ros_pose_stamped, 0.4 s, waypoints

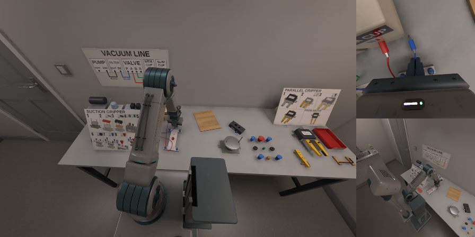R -27 -521 29, -5 -21 -98, -97 24 0, 3. Base. Head -87 48. Camera -73 71 789, 3 -66 -75, -100 -5 0
pose: {position: {x: -0.0265, y: -0.5215, z: 0.0295}, orientation: {x: 0.614, y: -0.782, z: 0.068, w: 0.088}}
gripper: {position: 0.0028}
base: {forward: 0.0000, left: 0.0000, turn_left: 0.000}
head: {pan: -1.519, tilt: 0.845}

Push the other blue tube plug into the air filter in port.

pose: {position: {x: -0.0282, y: -0.4953, z: 0.0336}, orientation: {x: 0.654, y: -0.750, z: 0.066, w: 0.077}}
gripper: {position: 0.0138}
base: {forward: -0.0001, left: 0.0000, turn_left: 0.000}
head: {pan: -1.518, tilt: 0.844}
